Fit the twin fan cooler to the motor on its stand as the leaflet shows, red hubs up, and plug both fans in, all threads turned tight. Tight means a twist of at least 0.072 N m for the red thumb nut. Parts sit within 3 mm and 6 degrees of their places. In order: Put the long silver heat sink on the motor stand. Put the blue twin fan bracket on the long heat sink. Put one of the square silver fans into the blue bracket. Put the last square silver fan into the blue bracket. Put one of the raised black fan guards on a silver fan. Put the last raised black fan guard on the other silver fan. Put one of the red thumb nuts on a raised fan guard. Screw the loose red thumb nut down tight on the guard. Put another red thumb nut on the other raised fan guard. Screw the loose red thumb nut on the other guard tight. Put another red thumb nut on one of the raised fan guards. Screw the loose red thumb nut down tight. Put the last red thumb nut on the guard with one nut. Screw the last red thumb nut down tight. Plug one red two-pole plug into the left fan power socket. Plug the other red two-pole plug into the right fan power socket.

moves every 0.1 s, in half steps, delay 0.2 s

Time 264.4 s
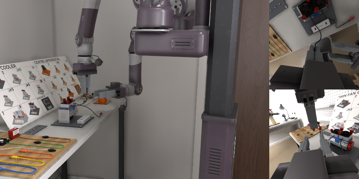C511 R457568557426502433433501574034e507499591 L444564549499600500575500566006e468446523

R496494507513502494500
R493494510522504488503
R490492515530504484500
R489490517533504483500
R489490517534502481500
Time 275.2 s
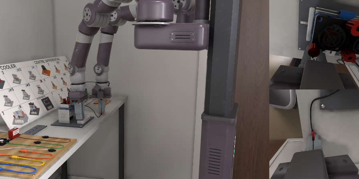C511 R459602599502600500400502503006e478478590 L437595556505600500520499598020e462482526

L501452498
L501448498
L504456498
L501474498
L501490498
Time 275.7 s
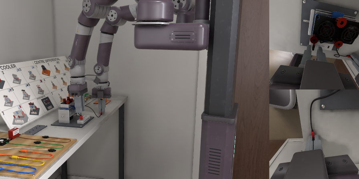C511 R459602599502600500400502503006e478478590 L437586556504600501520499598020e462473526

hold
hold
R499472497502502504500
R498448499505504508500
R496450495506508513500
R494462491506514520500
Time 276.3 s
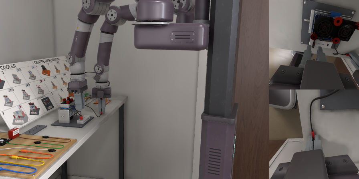C511 R458600599500600501400500504006e477475590 L437584556505600500520499598020e462470526

R494468494508518524500
R496472495510520528500
R493474493507520529500
R491472492505520532500
R491472492502520533500
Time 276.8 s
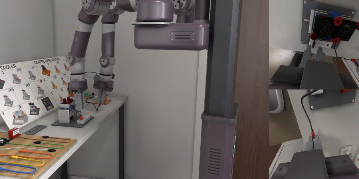C511 R457590598482598509403481516006e476464589 L437584556505600500520499598020e462470526

R493472493502520533500
R491472492500518533500
R492474490495516533500
R493476488489514531500
R493476488484510532500
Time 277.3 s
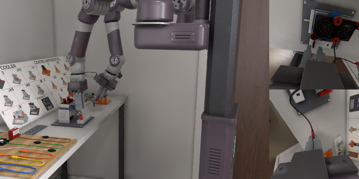C511 R454582597456588517418453533006e476462588 L437584556505600500520499598020e462470526

R493478488480508530500
R493480486475506527500
R495482485472502525500
R497484483470498524500
R497486483468496520500
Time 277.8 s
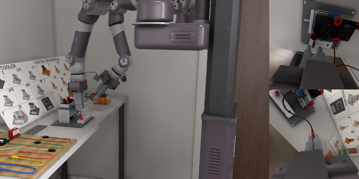C511 R452576594435575510437440549006e479465593 L437584556505600500520499598020e462470526

R497488486467494517500 L501496498500498500503
R497490486467492514500 L503482499499490502500
R500492486465490513500 L503462502499482502504
R500492486466490511500 L503442502499472502500
R500494486466488511500 L504428505499466502505
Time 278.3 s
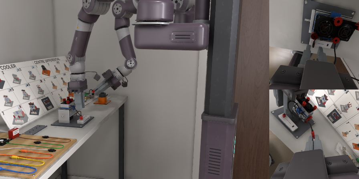C511 R450573590423563487446447565006e485469604 L437583557504600500517499599023e462469527

R499494487467486510500 L504424505499464502500
R502494487466486509500 L504422505497462501504
R502494487467486507500 L504424505497462501500
R500492486467486507500 L504424505499462502504
R500492486466488509500 L507430512499462502500
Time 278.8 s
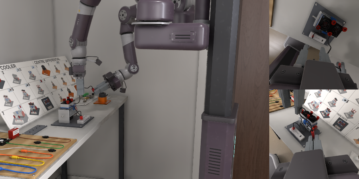C511 R450572586421546461443465574006e493476613 L438564558502600500486500599036e465452526

R503492485466488509500 L514438523499462502500
R503492488466486509500 L523454546499464502500
R503492488467486510500 L532472569499464502500
R500492488468488508500 L536498576502464501500
R499490490468488508500 L533520570502466501500
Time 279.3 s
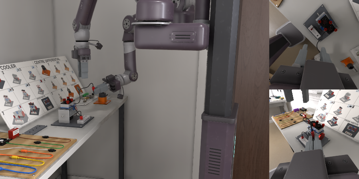C511 R450570583424525439435485575006e498487615 L441547565500600500453500588040e470439527

R501492491474490507500 L525532550502470501500
R503494492481492504500 L513534528502478501500
R503496492489496502500 L506522509502488501500
L503508499
hold
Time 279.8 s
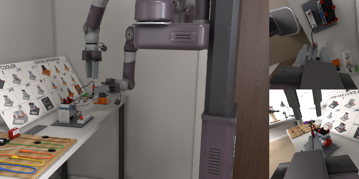C511 R450568581430503428428500570006e501500612 L448552581499600500429500571040e475449535

hold
hold
hold
L503520499
L506542502500500500494
L504546501
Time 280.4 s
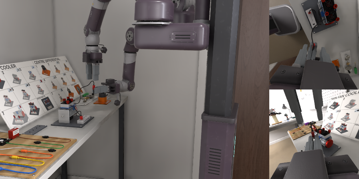C511 R450568581430501428428501570006e501501611 L448553581499600501428499570040e475450536

L501534498
L502520497
hold
hold
L501496498502500501466
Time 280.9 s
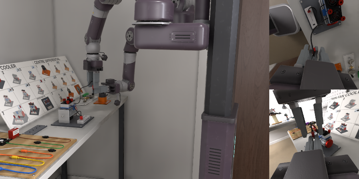C511 R450568581430501428428501570006e501501611 L449563582499600500428499570034e475459537

hold
hold
hold
hold
hold
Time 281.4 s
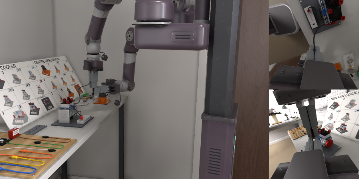C511 R450568581431501428428501569006e501501611 L449563582499600501428498569006e475458537

hold
hold
L501498496
L502498494
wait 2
R500496500500500500518
hold
R501498498
L501498498
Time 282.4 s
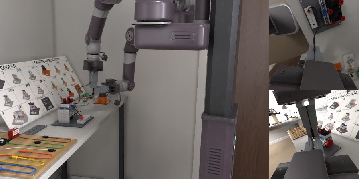C511 R450568581431501428428500569023e501500611 L449563582499600501428498569006e475458537

R506498502500500500506
R526498522
R548498543500500500504
R552498548
R545498541
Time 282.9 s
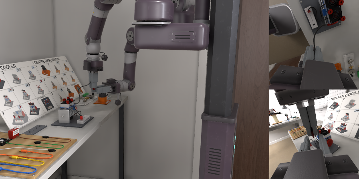C511 R452568583431501428428500569030e503501613 L449563582499600501428499570006e475458537

R526496522
hold
hold
hold
hold
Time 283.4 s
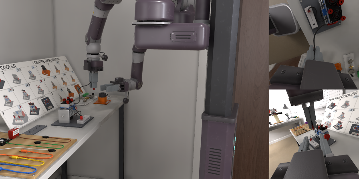C511 R461568592431501428428501569034e511501619 L449563582499600501428498570006e475458537

hold
hold
hold
hold
R502490501509504494500 L495506490500510500500
R504482505516506487503 L490516482500522500500
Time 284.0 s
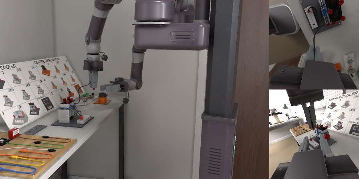C511 R461568592431501428428501569034e511501619 L449563582499600501428498570006e475458537

R507478507522508481500 L485524476500530500500
R508476510525510476500 L483526472502536501500
R510472511526512474500 L483528472501538503500
R508470513526512474503 L483530472501536503500
R510472511525510476500 L483530475499536502500
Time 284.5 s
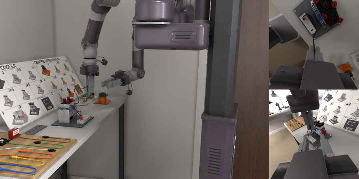C511 R462563594427524436434499575037e509484625 L445569577499600501447498585006e472461536

R511472512527510477500 L484530477499538502500
R513474513528512475500 L489532481501538503500
R513474513526514474503 L492532483502536501500
R516474513524514475500 L494532487500536500500
R517476514525514476500 L495534492499538502500
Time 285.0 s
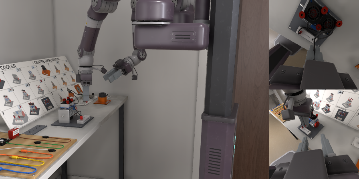C511 R465557598430555454442494581043e507458625 L441578571497600501480498598006e469467533

R523480513525514476500 L498534496501536503500
R527480513524516475500 L501532498501534503500
R530482513523518477500 L501526498502528501500
R534486513523520477500 L501518498500520500500
R540490512523520477500 L499508497500510500500
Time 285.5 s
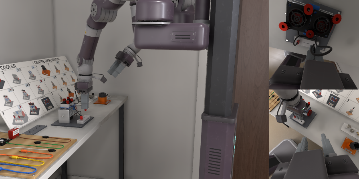C511 R471551603440577478452487586043e505438618 L440587570497600501513499599006e468476533

R543494511523520477500
R550498511520522477500
R554500512518524476500
R559502512518526476500
R560502511515526477500
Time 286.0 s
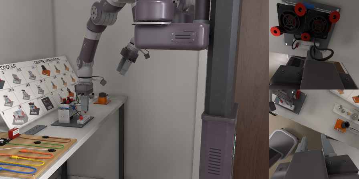C511 R483549606457590505465479591043e503428610 L440590570497600501520499598006e468479532

R561500513510528478500
R560500511504528479500
R548500510500524486500
R535502509497518491500
R518500505496510495500
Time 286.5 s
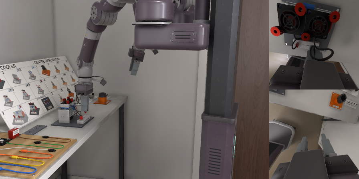C511 R499550609479596520483476596043e503426606 L440589570497600501520499598006e468479532

hold
hold
hold
hold
L504504498
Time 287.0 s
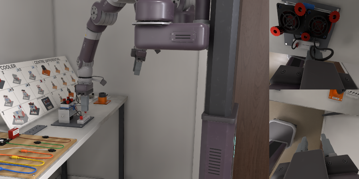C511 R502550611483597519488479597043e504425607 L440589570497600501520499598006e468479532

L504512498
L501514498
L499510497
L501506498
L502504497
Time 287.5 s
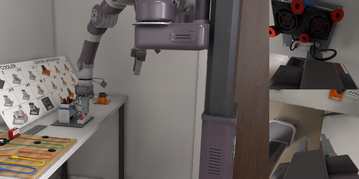C511 R502550611483597519488479597043e504425607 L440592570497600501520499598006e469482532

hold
hold
hold
L499500497499498502500
hold
L499502497
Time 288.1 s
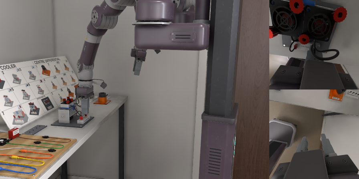C511 R502550611483597519488479597043e504425607 L440593570497600501520499598006e469483532

L502504497
L502506497
L502508497
L502512497
L502514497
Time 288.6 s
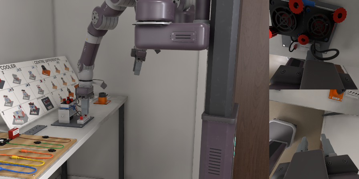C511 R502550610483597519488479597043e504425607 L440593570496600501519500598006e469484532

L501516496
L501518496
hold
hold
L502510497
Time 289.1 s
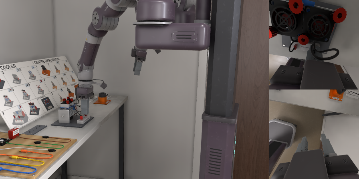C511 R503550610483597519488479597043e504425607 L440593570496600501519500598006e469485532

L502502497
L505500496
L506500494
L507500497
L506500499
